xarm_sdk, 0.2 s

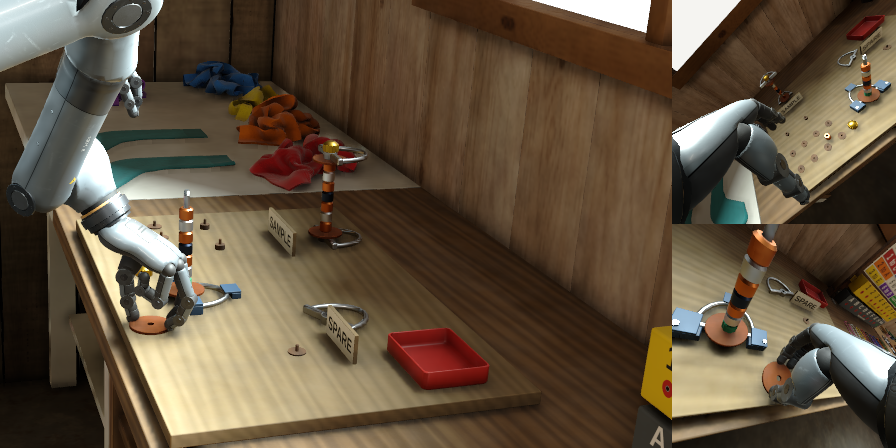R 455 -30 38, -1 0 -100, 85 -53 -1, 36, tips 16 18 124, 25 68 124, 6 72 124, -14 42 56. L 441 300 240, -1 0 -100, -99 16 1, 96, tips 17 13 122, 29 -106 123, 6 -107 125, -18 -107 121. Base. Camera 116 -1359 630, 39 87 -32, 92 -39 7
right.set_servo_cartesian([455.2, -30.2, 38.5, -179.7, 0.2, 57.7])
right.set_gripper_position(315)
right.move_thumb(16.3, 18.3, 123.5)
right.move_index(25.5, 68.4, 124.4)
right.move_middle(5.6, 72.4, 124.3)
right.move_ring(-13.5, 42.5, 56.3)
left.set_servo_cartesian([440.8, 300.3, 240.2, 179.5, 0.0, -99.3])
left.set_gripper_position(850)
left.move_thumb(16.9, 12.7, 121.9)
left.move_index(29.1, -106.0, 123.5)
left.move_middle(5.6, -106.9, 124.6)
left.move_ring(-18.0, -107.0, 121.0)
base.move(0.0, 0.0, 0.0)

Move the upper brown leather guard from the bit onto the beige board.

right.set_servo_cartesian([455.2, -30.1, 38.8, -179.4, 0.3, 57.6])
right.set_gripper_position(183)
right.move_thumb(17.3, 25.8, 122.5)
right.move_index(25.5, 67.9, 124.4)
right.move_middle(5.6, 71.9, 123.8)
right.move_ring(-13.5, 42.0, 58.9)
left.set_servo_cartesian([441.1, 300.3, 240.1, 179.5, 0.0, -99.3])
